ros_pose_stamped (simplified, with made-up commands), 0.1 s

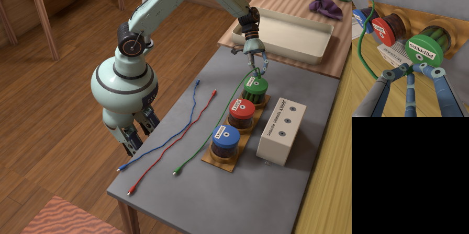R 516 179 169, 48 -56 -68, 45 82 -36, 13, tips 0 -13 152, 13 7 146, -14 9 148. Base. Camera 775 -1044 1106, -34 61 -71, 88 48 0
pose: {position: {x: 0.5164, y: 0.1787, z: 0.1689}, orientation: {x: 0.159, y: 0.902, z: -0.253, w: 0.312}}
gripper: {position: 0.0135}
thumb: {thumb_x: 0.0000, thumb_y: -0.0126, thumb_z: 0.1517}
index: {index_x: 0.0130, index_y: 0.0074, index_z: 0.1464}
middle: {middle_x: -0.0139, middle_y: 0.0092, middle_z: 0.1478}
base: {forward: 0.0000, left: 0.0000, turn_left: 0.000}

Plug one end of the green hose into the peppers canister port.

pose: {position: {x: 0.5145, y: 0.1784, z: 0.1641}, orientation: {x: 0.139, y: 0.901, z: -0.293, w: 0.287}}
gripper: {position: 0.0000}
thumb: {thumb_x: 0.0010, thumb_y: -0.0056, thumb_z: 0.1491}
index: {index_x: 0.0129, index_y: 0.0074, index_z: 0.1464}
middle: {middle_x: -0.0082, middle_y: 0.0016, middle_z: 0.1442}
base: {forward: -0.0001, left: -0.0001, turn_left: 0.000}
